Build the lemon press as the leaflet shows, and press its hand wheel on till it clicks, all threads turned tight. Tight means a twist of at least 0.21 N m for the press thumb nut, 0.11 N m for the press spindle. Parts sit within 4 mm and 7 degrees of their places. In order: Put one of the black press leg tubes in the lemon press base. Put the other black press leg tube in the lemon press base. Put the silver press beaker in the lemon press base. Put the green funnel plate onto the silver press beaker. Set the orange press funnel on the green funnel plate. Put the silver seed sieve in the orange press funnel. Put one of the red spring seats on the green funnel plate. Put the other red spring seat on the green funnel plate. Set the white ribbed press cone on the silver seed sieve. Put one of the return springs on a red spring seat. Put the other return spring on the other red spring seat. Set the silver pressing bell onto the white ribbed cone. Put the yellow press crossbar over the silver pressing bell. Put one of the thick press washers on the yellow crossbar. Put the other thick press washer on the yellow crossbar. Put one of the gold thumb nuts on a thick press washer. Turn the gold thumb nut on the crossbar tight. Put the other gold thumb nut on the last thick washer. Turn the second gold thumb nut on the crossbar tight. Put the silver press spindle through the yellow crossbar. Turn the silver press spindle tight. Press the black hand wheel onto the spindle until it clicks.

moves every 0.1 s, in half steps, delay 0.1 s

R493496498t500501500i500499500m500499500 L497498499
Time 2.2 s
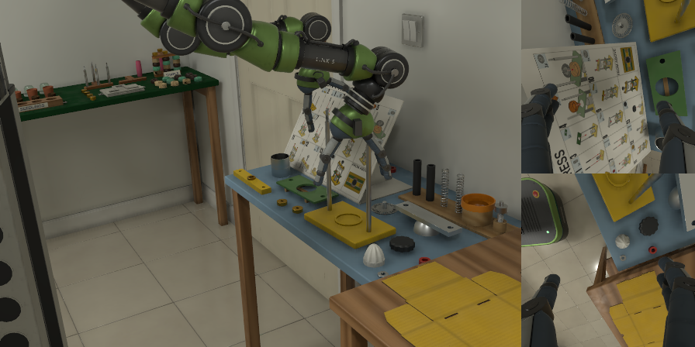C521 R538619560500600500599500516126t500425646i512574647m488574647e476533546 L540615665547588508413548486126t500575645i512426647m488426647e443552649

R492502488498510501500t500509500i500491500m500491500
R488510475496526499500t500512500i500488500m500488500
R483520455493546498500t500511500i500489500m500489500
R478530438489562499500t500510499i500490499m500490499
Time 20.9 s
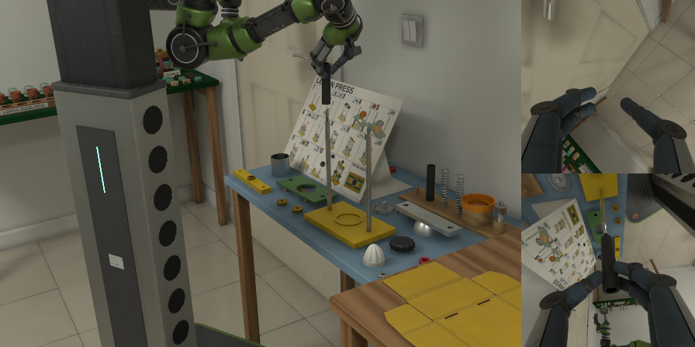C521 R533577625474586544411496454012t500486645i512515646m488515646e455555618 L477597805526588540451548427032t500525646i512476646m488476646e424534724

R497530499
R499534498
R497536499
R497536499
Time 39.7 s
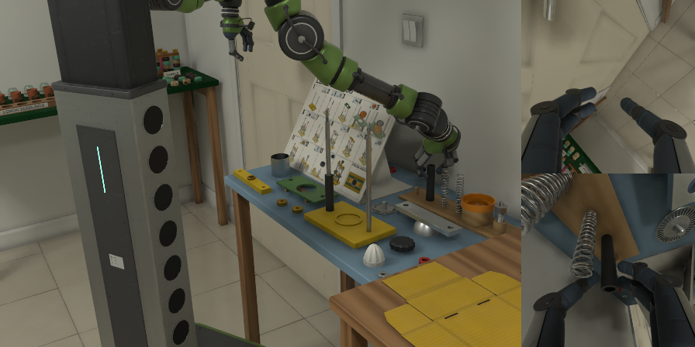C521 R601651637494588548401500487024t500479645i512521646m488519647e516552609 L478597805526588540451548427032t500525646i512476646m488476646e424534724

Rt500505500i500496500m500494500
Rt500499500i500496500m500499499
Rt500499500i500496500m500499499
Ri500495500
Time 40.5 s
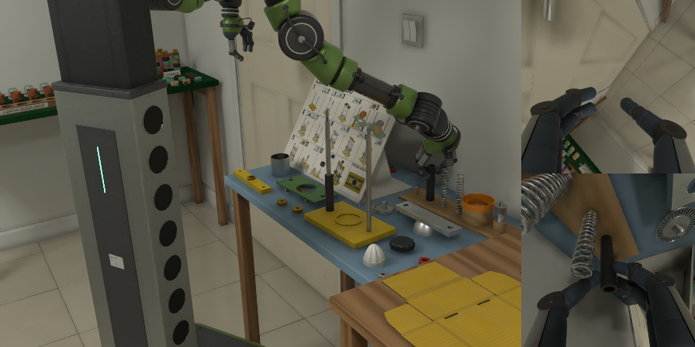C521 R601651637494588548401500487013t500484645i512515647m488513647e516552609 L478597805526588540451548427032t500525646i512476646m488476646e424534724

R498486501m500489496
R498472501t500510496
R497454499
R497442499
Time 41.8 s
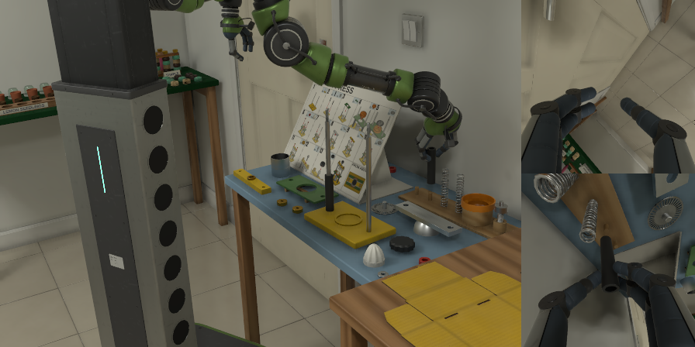C521 R601639637494588548401500487012t500485645i512515646m488513647e508555609 L478597805526588540451548427032t500525646i512476646m488476646e424534724

R474464477500498500500
R462446466
R447426452
R434412439500496500500
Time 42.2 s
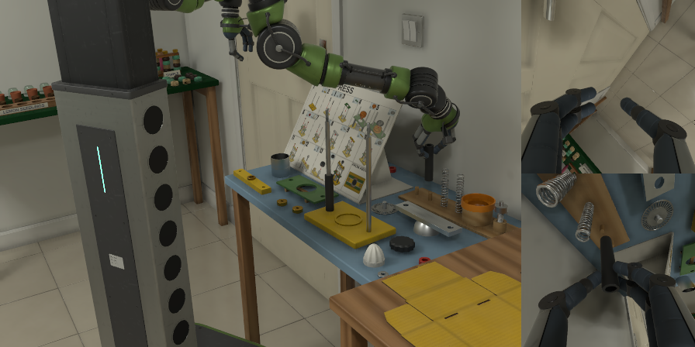C521 R598635635494588547401500487012t500485645i512515646m488513647e503557609 L478597805526588540451548427032t500525646i512476646m488476646e424534724

R428400433t500512496i500490496m500487495
R425396430501496502500t500513495i500489495m500486494
R423396430501496502500t500515494i500487495m500485494
R423396430501494502500i500488495
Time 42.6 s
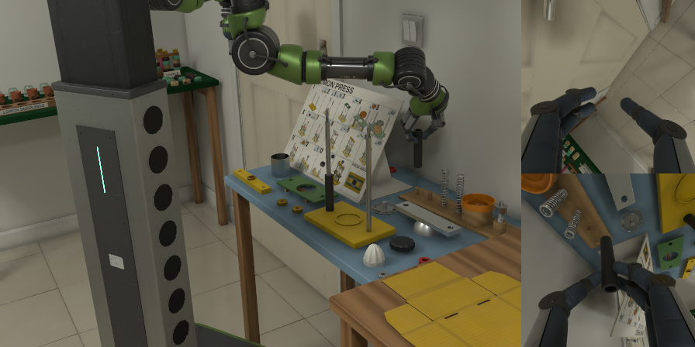C521 R589622626494588547401501485012t500485645i512514646m488513647e489559608 L478597805526588540451548427032t500525646i512476646m488476646e424534724

R425396430
R425394430501494502500
R425396430
R424396428501494502500
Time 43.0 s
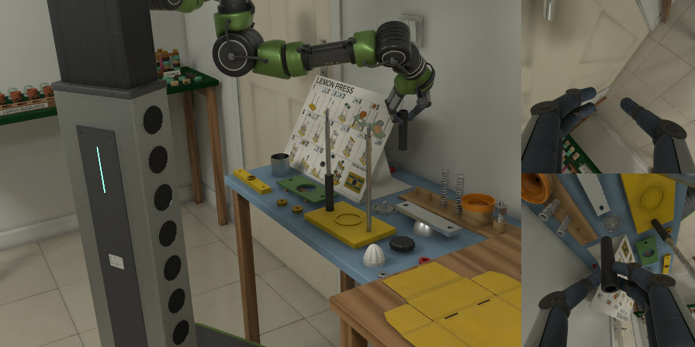C521 R576603614492588547401500483011t500485645i512514646m488513647e480559610 L478597805526588540451548427032t500525646i512476646m488476646e424534724

R424396428
R424396428500494500500
R425398430
R430406434501494502500
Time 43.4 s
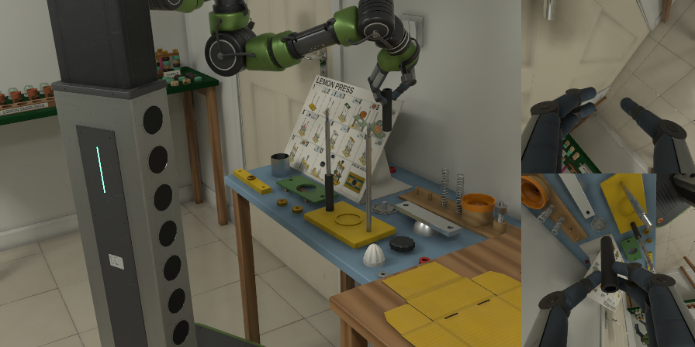C521 R564587602491588547402500481011t500485645i512514646m488513647e477559611 L478597805526588540451548427032t500525646i512476646m488476646e424534724

R442436445501496502500
R457470457
R473492475
Rt500512495i500490496m500488495
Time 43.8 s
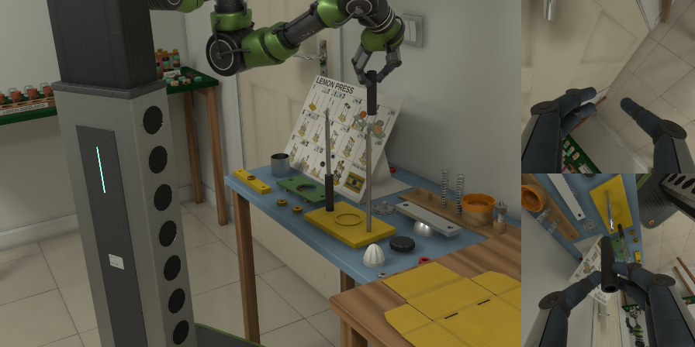C521 R554575593490588547402500479011t500485645i512514646m488513647e479559611 L478597805526588540451548427032t500525646i512476646m488476646e424534724

Rt500510496i500492497m500489496
hold
hold
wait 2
R499500496
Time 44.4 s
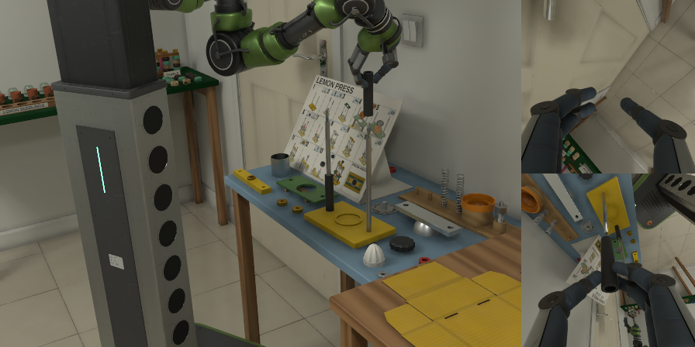C521 R553575592489588547402499479012t500485645i512514646m488513647e479559611 L478597805526588540451548427032t500525646i512476646m488476646e424534724

hold
hold
hold
R497502499494500500500
R497508499490500501500
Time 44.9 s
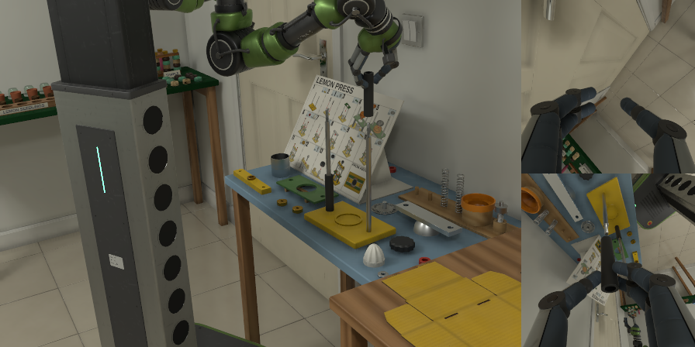C521 R553576592489588547402499479012t500485645i512514646m488513647e479559611 L478597805526588540451548427032t500525646i512476646m488476646e424534724

R497516499490500501500
R497522499
R497532499
R497540499
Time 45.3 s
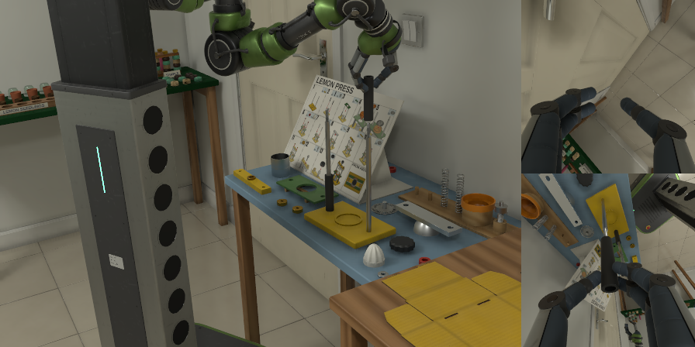C521 R553578591489590543402498479012t500485645i512514646m488513647e478559612 L478597805526588540451548427032t500525646i512476646m488476646e424534724

R497546499
R497546499
R497534499
hold
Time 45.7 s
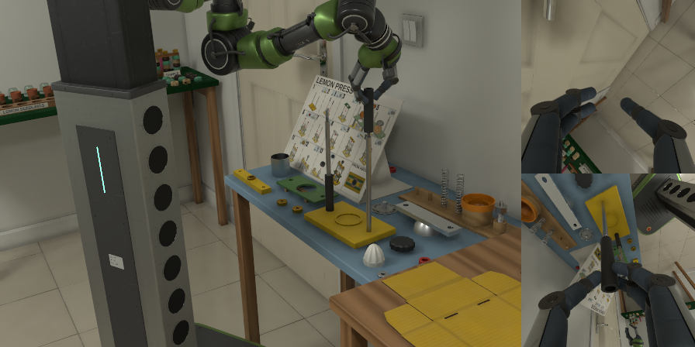C521 R553585591489590543402498479012t500485645i512514646m488513647e476559613 L478597805526588540451548427032t500525646i512476646m488476646e424534724

hold
hold
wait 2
R498502501
R500506500
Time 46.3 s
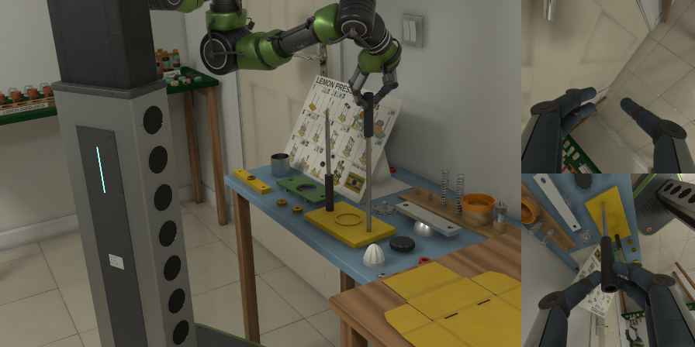C521 R553587591489590543402498479012t500485645i512514646m488513647e475559614 L478597805526588540451548427032t500525646i512476646m488476646e424534724

R500510500
R499510498
hold
hold
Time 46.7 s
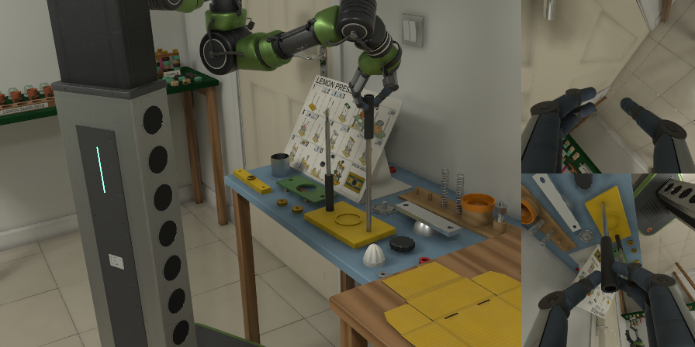C521 R553588592489590543402498479012t500485645i512514646m488513647e475559614 L478597805526588540451548427032t500525646i512476646m488476646e424534724

hold
hold
R497518499
R497540499502500499500
R496568499504500499500
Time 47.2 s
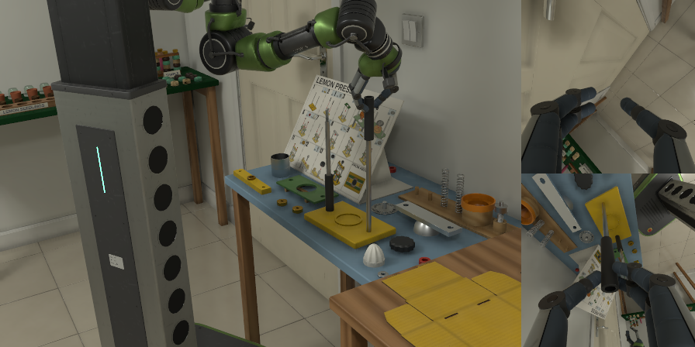C521 R553589592489590542402498479012t500485645i512514646m488513647e475559614 L478597805526588540451548427032t500525646i512476646m488476646e424534724

R495588497506500498500
R496600499
R497606499
R497608499t500512496i500491496m500488495
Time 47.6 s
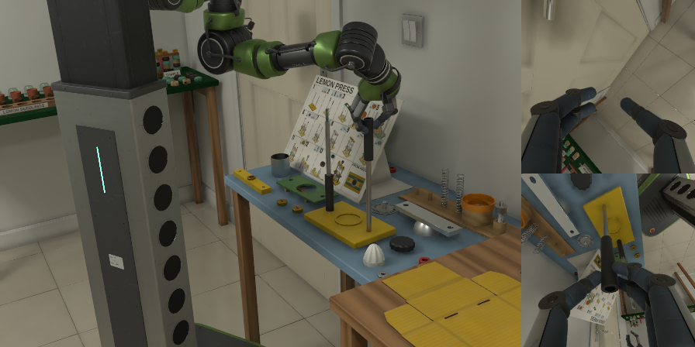C521 R553604592489589545402499479012t500485645i512514646m488513647e473559615 L478597805526588540451548427032t500525646i512476646m488476646e424534724

R497608499t500513495i500490496m500486494
R497608499t500515494i500488495m500485493
R497608499
R497608499
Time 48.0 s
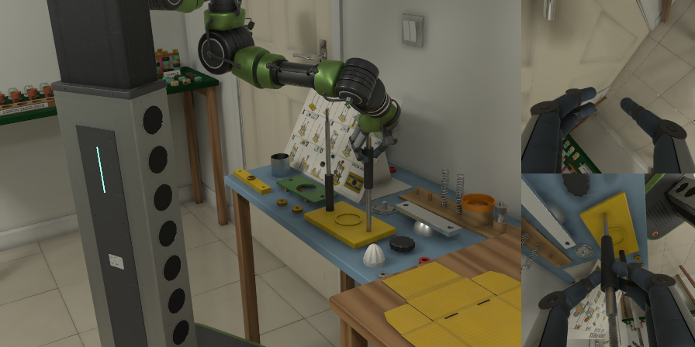C521 R553622592489589545402499479011t500485645i512514646m488512647e474559615 L478597805526588540451548427032t500525646i512476646m488476646e424534724

R497608499m500486494
R497604499
R497596499
R497576499
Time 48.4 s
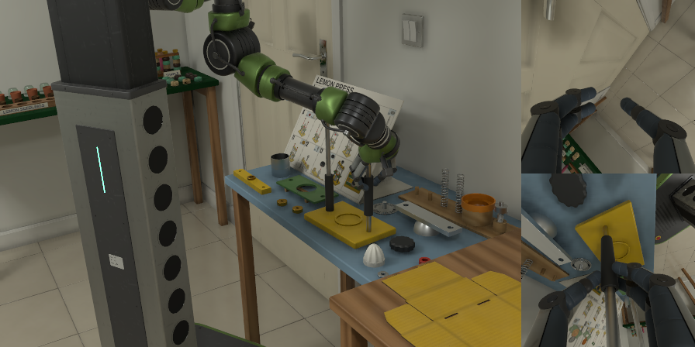C521 R553639592489589545402499479011t500485645i512513645m488512647e477559612 L478597805526588540451548427032t500525646i512476646m488476646e424534724

R499554498
R497532499
Rt500513495i500491496m500488495
hold
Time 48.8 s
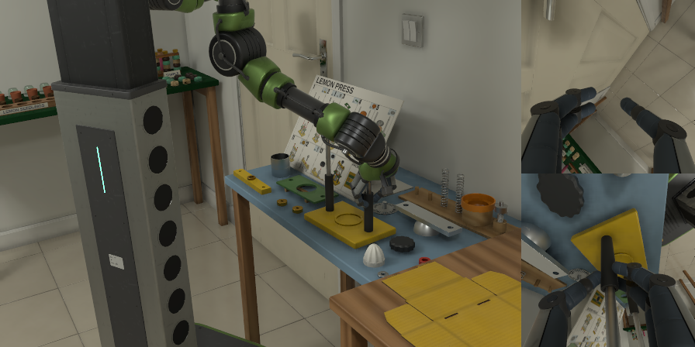C521 R553648592489589545402499479011t500485645i512513645m488512647e480559610 L478597805526588540451548427032t500525646i512476646m488476646e424534724

hold
Ri500491497
hold
Rt500506498i500495499m500494498
Rt500499500i500499500m500499500
Rt500498500i500501500m500501500
Rt500497500i500503500m500503500
Rt500497500i500504500m500504500
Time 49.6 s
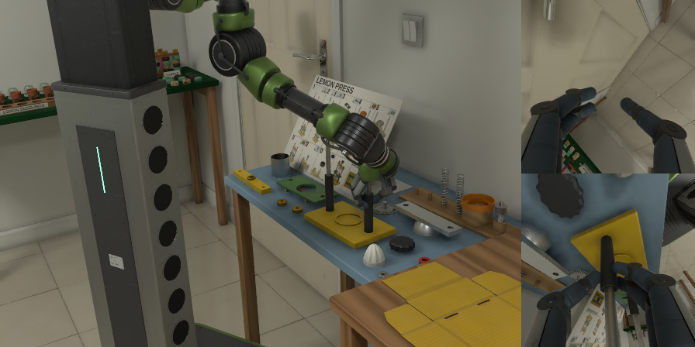C521 R552648592489589545402499479015t500482645i512515646m488514647e480559610 L478597805526588540451548427032t500525646i512476646m488476646e424534724

Rt500493500i500509500m500511500
R499498498t500485500i500517500m500518499
Rt500478500i500524501m500524500
Rt500479500i500522501m500522500
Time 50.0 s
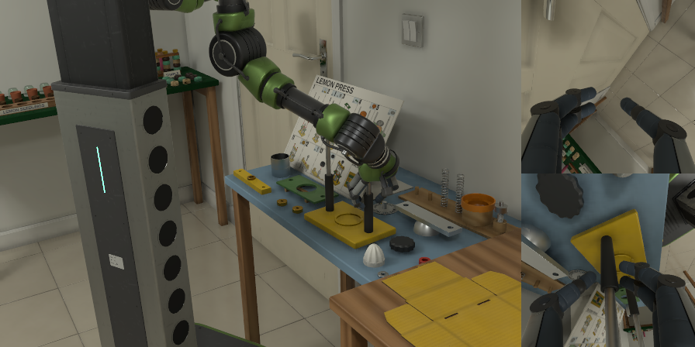C521 R552648592489589545402499479037t500472646i512526646m488526647e480559610 L478597805526588540451548427032t500525646i512476646m488476646e424534724

Rm500515500
Rt500493500
Rt500497500
hold
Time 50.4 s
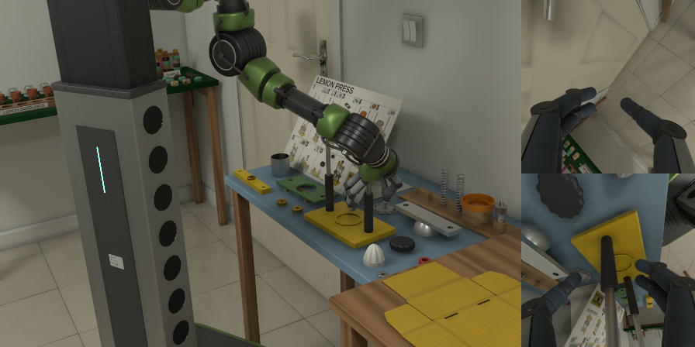C521 R553648591489589545402499479073t500455646i512544647m488544647e480559610 L478597805526588540451548427032t500525646i512476646m488476646e424534724

hold
R501496491
R503488478
R516476457
R532460437500496500500
R559454447496486501500
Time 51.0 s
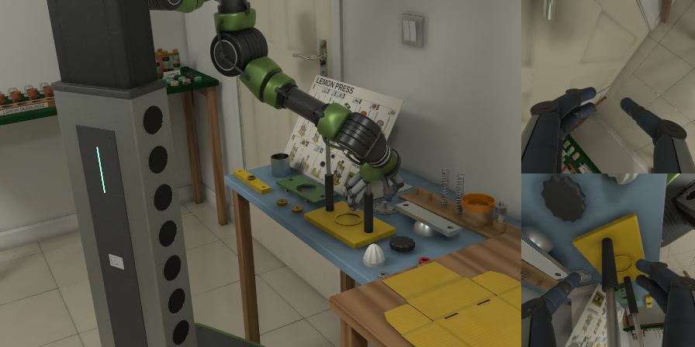C521 R553647589490589545402499479074t500454646i512544647m488545647e482559609 L478597805526588540451548427032t500525646i512476646m488476646e424534724

R588464480492472502500
R597476527487460504500
R591488565484454503500
R561492596483452499500
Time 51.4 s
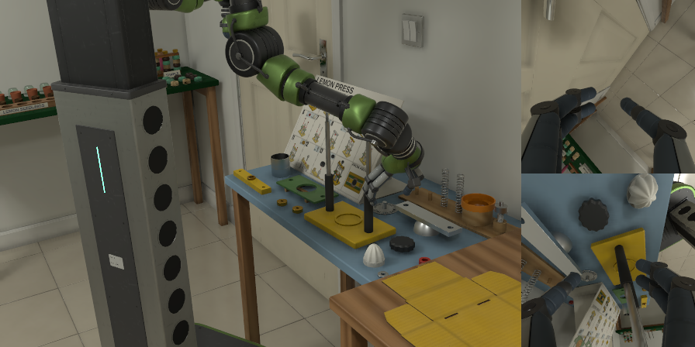C521 R565641584483590540406497467074t500454646i512544647m488545647e492558601 L477597805526588540451548427032t500525646i512476646m488476646e424534724

R528496619484452495500
R495498634485454492500
R467500639486456490500
R448500637487456487500
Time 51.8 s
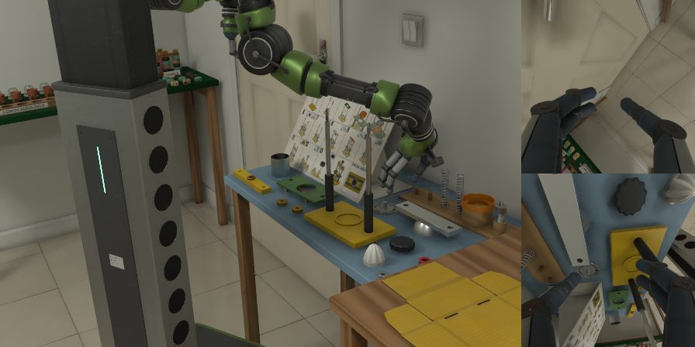C521 R572641601475593525418493444074t500454646i512544647m488545647e495558604 L478597805526588540451548427032t500525646i512476646m488476646e424534724

R432500635489458487500
R422500630489460487500
R417502628491462486500
R412502623493462485500
